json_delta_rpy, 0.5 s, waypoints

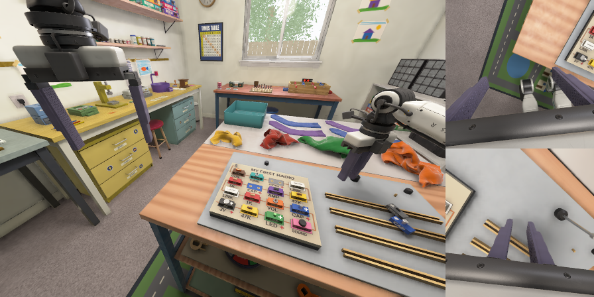R 443 -535 72, 1 -1 -100, -3 -100 1, 29. L 487 147 277, 0 0 -100, 0 -100 0, 128. Base. Camera 157 -20 430, 83 -19 -53, -22 -97 0

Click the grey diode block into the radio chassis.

{"right": {"position": {"x": -33.2, "y": -64.8, "z": -3.1}, "rotation": {"roll": 0.5, "pitch": 0.2, "yaw": 0.0}}, "left": {"position": {"x": 0.0, "y": -0.2, "z": 0.2}, "rotation": {"roll": 0.0, "pitch": -0.1, "yaw": 0.0}}}
